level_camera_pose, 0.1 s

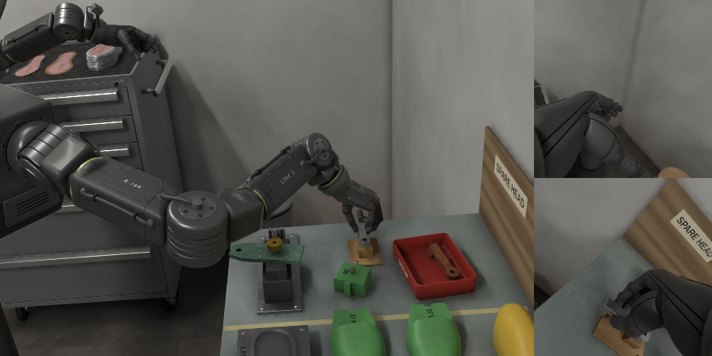R 127 700 1085, 0 100 0, 100 0 -1, 9, tips 13 28 104, 19 49 106, 5 50 105, -9 34 53, -18 33 48. L -346 448 1593, 72 65 -25, -35 3 -94, 81, tips 13 10 103, 18 -89 104, 3 -89 105, -11 -90 102, -24 -88 86. Base. Camera 1558, -4 47 88, 100 9 0
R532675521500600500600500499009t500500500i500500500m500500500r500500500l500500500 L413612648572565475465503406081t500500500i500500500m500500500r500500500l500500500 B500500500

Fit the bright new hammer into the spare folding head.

R532674521500600500600500499000t502517494i499492497m500493497r500500498l501500499
